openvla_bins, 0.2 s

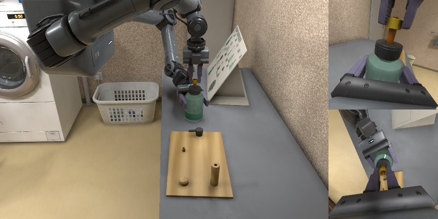R 120 -119 1134, 2 86 51, 100 1 -6, 22. L 127 -24 1167, 22 55 -81, -97 13 -18, 79. Base. Camera 1454, -2 -86 -51

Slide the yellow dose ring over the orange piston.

128 138 134 128 128 128 51 128 128 128 128 128 128 188 128 128 128
